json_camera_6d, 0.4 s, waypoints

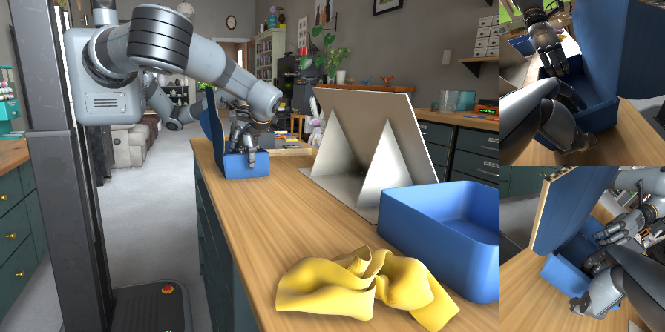R -4 -12 942, 1 96 28, -29 -26 92, 37, tips 17 20 124, 26 74 124, 6 73 124, -15 73 121. L -64 -66 1134, -36 92 15, -27 -26 93, 42, tips 17 -17 124, 26 -76 125, 6 -76 124, -15 -76 121. Base. Camera 1096, -1 -96 -27
{"right": {"position": [-0.004, -0.012, 0.942], "rotation": [-0.956, 0.090, -0.281, -0.295, -0.264, 0.918], "gripper": 0.037, "thumb": [0.017, 0.020, 0.124], "index": [0.026, 0.074, 0.124], "middle": [0.006, 0.073, 0.124], "ring": [-0.015, 0.073, 0.121]}, "left": {"position": [-0.064, -0.066, 1.134], "rotation": [-0.893, -0.295, -0.340, -0.267, -0.261, 0.928], "gripper": 0.042, "thumb": [0.017, -0.017, 0.124], "index": [0.026, -0.076, 0.125], "middle": [0.006, -0.076, 0.124], "ring": [-0.015, -0.076, 0.121]}, "base": [0.000, 0.000, 0.000]}

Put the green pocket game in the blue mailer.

{"right": {"position": [-0.005, -0.032, 0.937], "rotation": [-0.956, 0.090, -0.281, -0.295, -0.264, 0.918], "gripper": 0.037, "thumb": [0.017, 0.020, 0.123], "index": [0.026, 0.074, 0.124], "middle": [0.006, 0.073, 0.124], "ring": [-0.015, 0.073, 0.121]}, "left": {"position": [-0.056, -0.085, 1.130], "rotation": [-0.892, -0.296, -0.342, -0.268, -0.263, 0.927], "gripper": 0.042, "thumb": [0.017, -0.017, 0.124], "index": [0.026, -0.075, 0.124], "middle": [0.006, -0.076, 0.124], "ring": [-0.015, -0.076, 0.121]}, "base": [0.000, 0.000, 0.000]}
